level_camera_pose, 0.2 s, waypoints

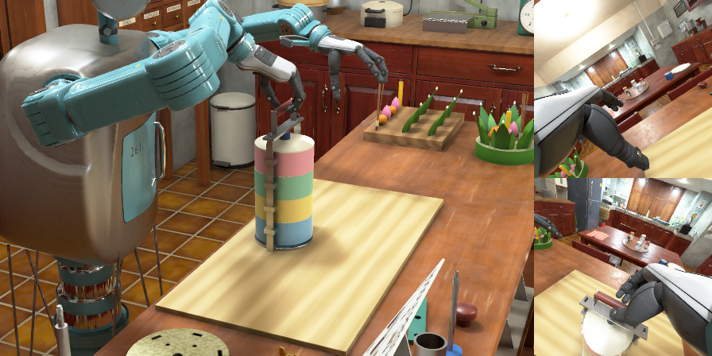R 32 440 1535, 17 91 37, 91 -1 -40, 21, tips 15 29 125, 21 65 126, 4 65 125. L 205 465 1757, 31 88 -36, -82 44 36, 96, tips 15 10 123, 21 -104 125, 4 -104 125. Base. Camera 749, 0 36 93, 100 0 0
R508610634517591537591499460021t500500500i500500500m500500500 L551616689531588464418544536096t500500500i500500500m500500500 B500500500

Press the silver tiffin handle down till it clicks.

R508608633516593534591500459016t500505500i500496500m500497500 Lt500501500
